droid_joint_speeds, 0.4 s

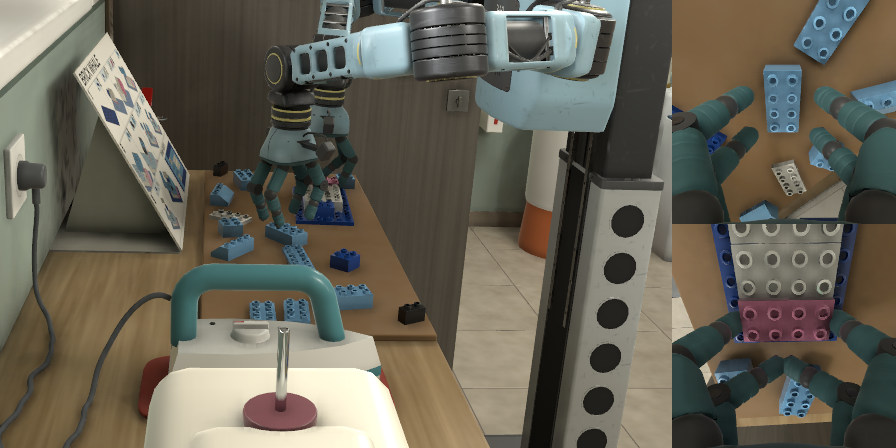R joints 94 39 -109 120 -98 73 -96, 382 -105 41, 2 1 -100, 100 -5 2, 56, tips 18 -34 130, 19 38 131, -19 5 124, -19 -6 124. L joints 95 42 -107 103 -90 75 97, 463 155 58, 0 0 -100, 81 59 0, 43, tips 19 30 131, 19 -30 131, -19 -29 131, -19 30 131. Torso joints 657. Base. Camera 583 1559 506, -13 -94 -31, -99 12 6

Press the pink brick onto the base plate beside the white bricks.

[-0.02, 0.00, -0.01, -0.01, -0.03, -0.02, 0.00, 0.62, 0.000, 0.000, 0.000, 0.000, 0.000, 0.000, 0.000, 0.000, 0.000, 0.000, 0.000, 0.000, 0.00, 0.00, 0.00, 0.00, 0.00, 0.00, 0.00, 0.61, 0.000, 0.000, 0.000, 0.000, 0.000, 0.000, 0.000, 0.000, 0.000, 0.000, 0.000, 0.000, 0.000, 0.000, 0.000, 0.000]
